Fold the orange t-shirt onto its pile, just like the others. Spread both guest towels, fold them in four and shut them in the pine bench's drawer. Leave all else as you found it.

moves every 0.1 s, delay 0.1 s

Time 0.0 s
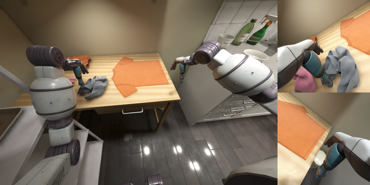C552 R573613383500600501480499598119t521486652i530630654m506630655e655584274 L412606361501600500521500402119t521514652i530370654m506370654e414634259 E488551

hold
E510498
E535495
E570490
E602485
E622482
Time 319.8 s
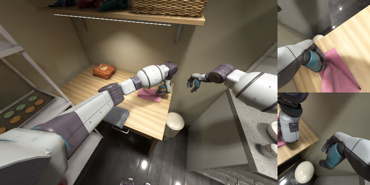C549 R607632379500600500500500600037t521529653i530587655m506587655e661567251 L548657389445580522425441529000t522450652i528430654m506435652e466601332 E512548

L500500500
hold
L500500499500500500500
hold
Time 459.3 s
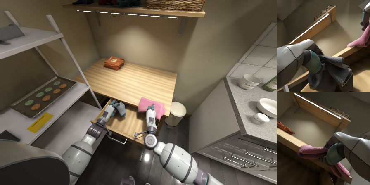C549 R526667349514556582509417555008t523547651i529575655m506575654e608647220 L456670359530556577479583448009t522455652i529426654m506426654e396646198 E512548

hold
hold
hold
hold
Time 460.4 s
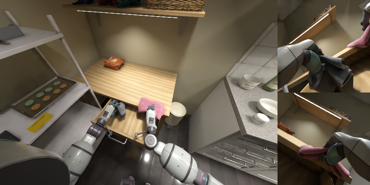C549 R526667350514556582509417555008t523547651i529575655m506575654e609647220 L457669360531556577480583448009t522455652i529426654m506426654e397646199 E512548

L513496508501500500500
L509496506502500499500
L507498504
L505499502
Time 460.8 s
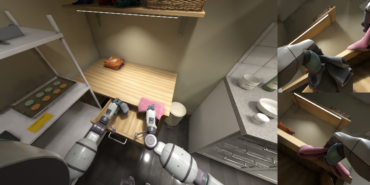C549 R526667349514556582509417555008t523547651i529575655m506575654e608647220 L462667363531554578480584450009t522455652i529426654m506426654e400649202 E512548

L504500501501500500500
L501502499
L499504496500500500500
L496506493499500500500
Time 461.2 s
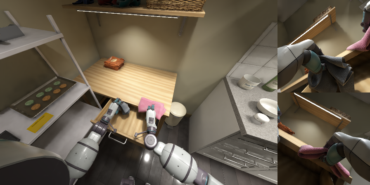C549 R526667349514556582509417555008t523547651i529575655m506575654e608647220 L463667363531553579480585451009t522455652i529426654m506426654e402650202 E512548

L495508491
L495507491497500501500
L494506491496500502500
L493503491495500502500
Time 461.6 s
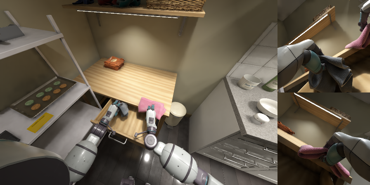C549 R526667349514556582509417555008t523547651i529575655m506575654e608647220 L461670360531555578480584449009t522455652i529426654m506426654e401648199 E512548

L492504489495500502500
L491503489494500502500
L491503489494500502500
L492503489495500502500
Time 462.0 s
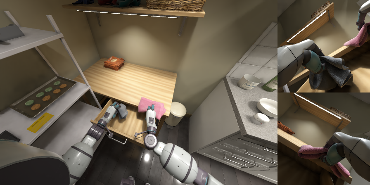C549 R526667349514556582509417555008t523547651i529575655m506575654e608647220 L458672356529562573477578442009t522456652i529427654m506426654e396645197 E512548

L492506489495500503500
L492506490493500503500
L492506491492500503500
L492508492491500503500
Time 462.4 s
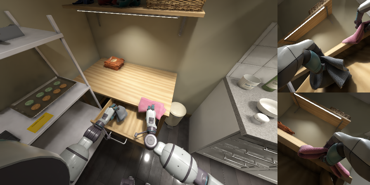C549 R526667349514556582509417555008t523547651i529575655m506575654e608647220 L455674352527568568475573437009t522456652i529427654m506426654e390641195 E512548

L493508493492500503500
L495505495494500503500
hold
hold
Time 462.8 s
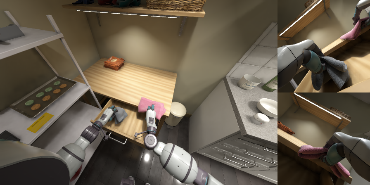C549 R526667349514556582509417555008t523547651i529575655m506575654e608647220 L452677348523576561472565429009t522456652i529427654m506427654e383637195 E512548

hold
L500500500
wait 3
L500501500
L497503500498500501500
L494506500496500501500
L493506500495500502500
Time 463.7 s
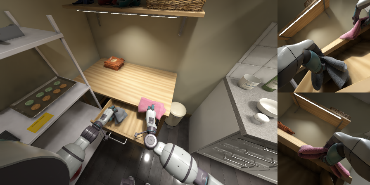C549 R526667349514556582509417555008t523547651i529575655m506575654e608647220 L452678348523577560472564429009t522456652i529427654m506427654e382636196 E512548

L493507500495500502500
L493507500495500502500
L493507499495500502500e483490511
L494506499495500502500i501518494e484490511
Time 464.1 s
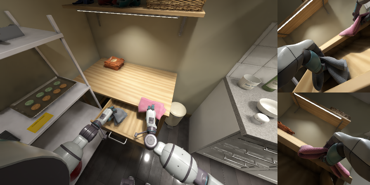C549 R526667349514556582509417555008t523547651i529575655m506575654e608647220 L449681348521581555470559425009t522456652i529427654m506427654e377634199 E512548

L494506500495500502500e486491510
L494506500494500502500t502474490e488493510
L495507499494500502500t502473490m501508497e488492510
L495506499495500503500
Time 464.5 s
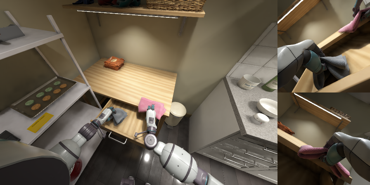C549 R526667350514556582509417555008t523547651i529575655m506575654e608647220 L446684348519585549469553421009t523457653i531429654m506427654e372630203 E512548

L495504500496500503500
L495506499495500502500m500508497
Ri500481493 L496506499495500502500
L496505499495501502500
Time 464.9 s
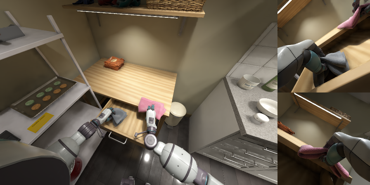C549 R526667350514556582509417555008t523547651i529575655m506575654e608648220 L444687347516589543468546418009t523457653i531429654m506428653e368628206 E512548

L497505498495500502500i498517493
L498503499
hold
hold
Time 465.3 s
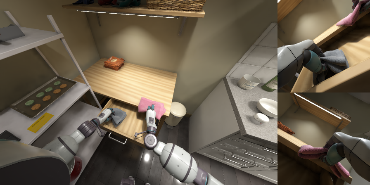C549 R526667350514556582509417555007t523547651i529575655m506575654e608648220 L443688346515591538467541415009t523458653i530429654m506428653e365626209 E512548

hold
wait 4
L502500498499500500500
L504500497
L506501496498500501500
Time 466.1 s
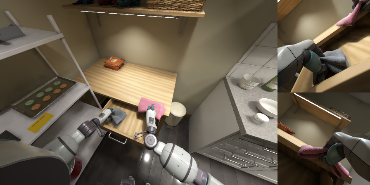C549 R526667350514556582509417555007t523547651i529575655m506575654e608648221 L443688346514591538467541415009t522458653i530429654m506428653e365626209 E512548

L507501495
L506500496
L506501496499500500500
L505501496498501500500
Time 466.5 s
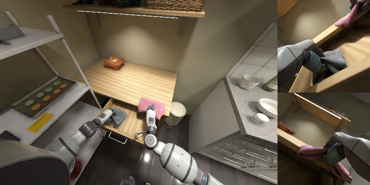C549 R526667350514556582509417555007t523547651i529575655m506575654e608648221 L445689345514592537466539414009t522458653i529429654m506428653e366627208 E512548

L505501496
L505501497498500501500
L505502497
L505502497498500501500
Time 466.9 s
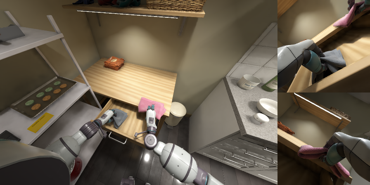C549 R526667350514556582509417555007t523547651i529575655m506575654e608648220 L448689343514593535466537414009t522458653i529429654m506428653e366627209 E512548

L504503497498500501500
L504503498498500501500
L504503498498500501500
L504503498498500501500t502472489
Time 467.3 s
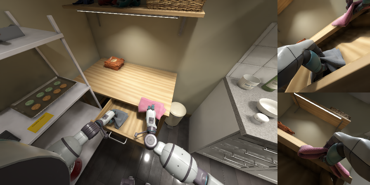C549 R526667350514556582509417555007t523547651i529575655m506575654e608648221 L449691342512594533466535413009t522458653i529429654m506428653e367628209 E512548

L504504497
L503503498499500500500
L501501499499500500500
hold
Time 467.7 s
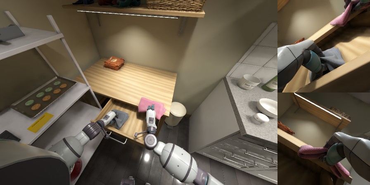C549 R526667350514556582509417555007t523547651i529575655m506575654e608648221 L451692341512594531465533412009t522458653i529429654m506428653e368629209 E512548

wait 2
Lt501477492i500514495m500505498
Lt501479493i500512496
Lt500484495i500508497m500503499
L500499500499500500500t499493498i500502499m500499500
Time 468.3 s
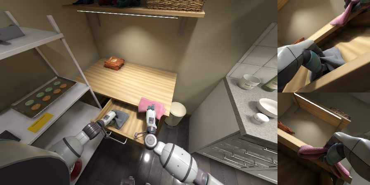C549 R526667350514556582509417555007t523547651i529575655m506575654e608648221 L451692341512594531465533412009t523458653i530429654m506428653e368629210 E512548

Lt499503500i500494500m500494501
L500499499499500501500t499501500i500497501m500498501
Lt499504500i500495501m500496501
L499499499t499501500i500497500m500498500
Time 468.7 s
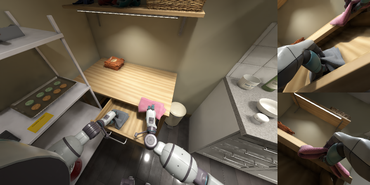C549 R526667350514556582509417555007t523547651i529575655m506575654e608648220 L451692340511595530465532412017t522461654i530423655m506423655e368629210 E512548

L499497499t499505499i499494499m500494499
L499496498t499501499i500499499m500498499
L499494498t499504499i500498500m500497500
L499493497t500503500i500498501
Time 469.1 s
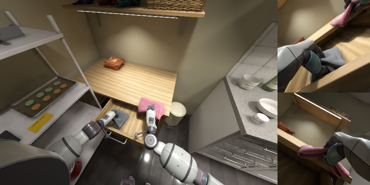C549 R526667350514556582509417555007t523547651i529575655m506575654e608648220 L450690340511595529465531412026t521465653i530419654m506419654e367628210 E512548

L499492497t500507500i500495500m500495500
L499492496t500503500i500498500m500498500
L498491495t500503500i500496500m500496500
L498491494t501500500
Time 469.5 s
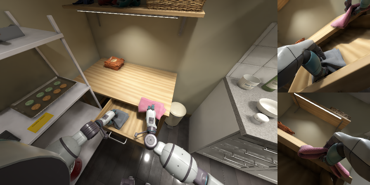C549 R526667350514556582509417555007t523547651i529575655m506575654e608648221 L450687338511595530465532412035t521471653i530416655m506415654e366626209 E512548

L497491494t501501500m500497500
L497490494i500498500
L497490495t500501500
L497490496
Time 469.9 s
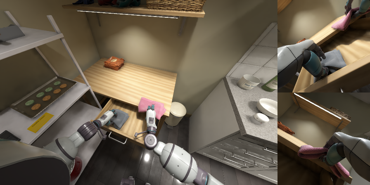C549 R526667350514556582509417555007t523547651i529575655m506575654e608647221 L449683336511595529465531412038t522471653i530412655m506412654e363624207 E512548

L497488499
L497487501
L496487502
L496487502
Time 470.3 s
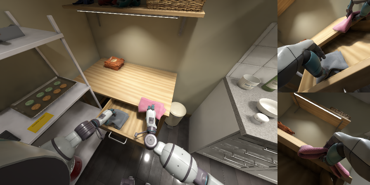C549 R526667350514556582509417555007t523547651i529575655m506575654e608647221 L447678336511595530465532412039t521472653i530412655m506412654e361621207 E512548

L494486502
L493485503
L493484504
L493483505e486485511
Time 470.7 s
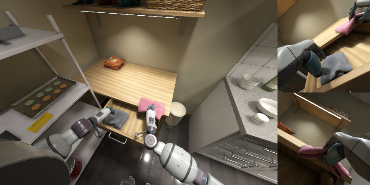C549 R526667350514556582509417555007t523547651i529575655m506575654e608648221 L445673336511595529465531412039t521472653i530412655m506412654e357617208 E512548

L492482506e485484512
L492484506e487485510
L495489504e493491506
Le497496502
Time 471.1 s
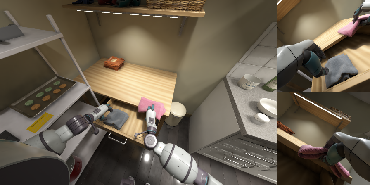C549 R526666349514556582509417555007t523547651i529575655m506575654e608648220 L442665338511595530465531412039t521472653i530412655m506412654e352611212 E512548

hold
hold
hold
L502501502498493499500t500501500i500499499m500499500
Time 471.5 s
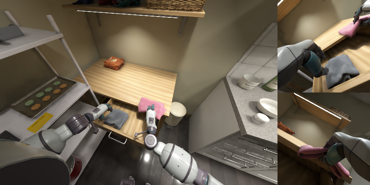C549 R526667349514556582509417555007t523547651i529575655m506575654e608647220 L442665339511595529465531412039t521472653i530412655m506412654e351610213 E512548

L505503503496485499500t500502500m500498500
L507504504496481499500t500504500i500496500m500496500
L507503503496481499500t500503500i500498500m500498500
L506503504496481498500t500505500i500495500m500496500
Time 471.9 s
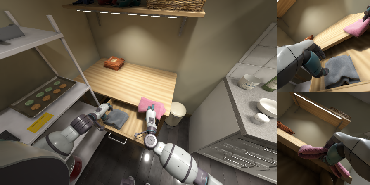C549 R526667349514556582509417555007t523547651i529575655m506575654e608648220 L443666339508596527480528406043t521474653i530410654m505410654e362622209 E512548

L505504504496481499500t500502500i500498500m500498500
L505506504496480499500t500505500i500495500m500495500
L505506504496480499500t500502500i500499500m500498500
L505506503496481499500t500505500i500496500m500496500
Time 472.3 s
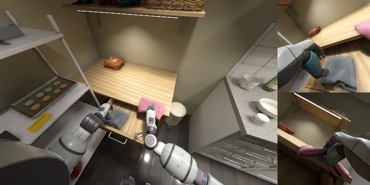C549 R526667349514556582509417555007t523547651i529575655m506575654e608647220 L445668341504597522510522403053t521478653i530405654m505405654e381639207 E512548

L505506503496481499500t500502500i500499500m500499500
L505506503496481499500t500505500i500495500m500496500
L504507503496481499500t500501500i500498500m500499500
L504507503496481500500t500504500i500496500m500495500
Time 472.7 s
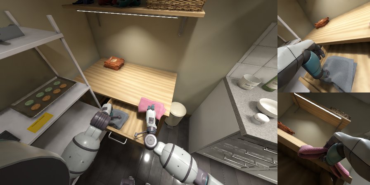C549 R526667349514556582509417555007t523547651i529575655m506575654e608648220 L447671342501598517536516408060t521482653i530402654m505402654e401650208 E512548

L504508503496481500500t500501500i500499500m500499500e544517513
L504508503496481499500t500504500i500496500m500496500e540514515
L503509503495481499500t500501500i500499500m500499500e528510519
L502508503496481499500t500504500i500496500m500496500e516506524
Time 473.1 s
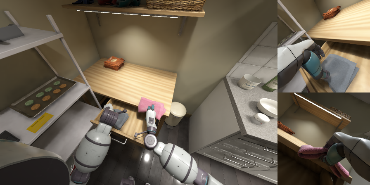C549 R526667349514556581509417555007t523547651i529575655m506575654e608648220 L448673342499599512556511418064t521484653i530400654m505400654e419657212 E512548

L501508502496481499500t501501500i500499500m500499500e508503527
L501509501495481499500t501504500i500496500m500496500e506503527
L501507502495481499500t500501500i500499500m500499500e508503528
L501508502495481499500t500504500i500496500m501496500e516504523
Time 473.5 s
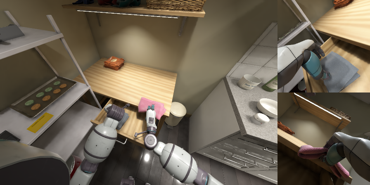C549 R526666349514556582509417555007t523547651i529575655m506575654e608647220 L449677343499600506576505436070t521487653i530397654m505397654e424659222 E512548

L501509501496482499500t500506500i500494500m501494500e524504517
L502509501497488499500e519503508
L501510500m500497500
L500510500
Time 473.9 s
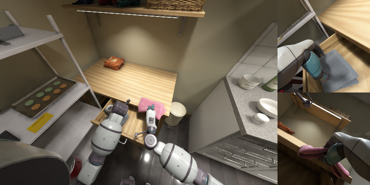C549 R526667350514556582509417555007t523547651i529575655m506575654e608648220 L450681343500600500590500456083t521493653i530390654m506390654e431661229 E512548

L500511499
L500511500
L501512500
L501512500
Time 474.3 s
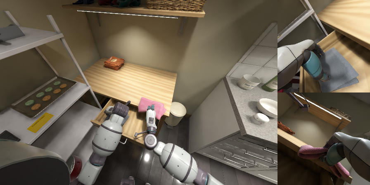C549 R526667350514556582509417555007t523547651i529575655m506575654e608648220 L450685343500600500590500456084t521494653i530390654m506390654e432661228 E512548

L501513500
L500513500
L499512499
L499508499
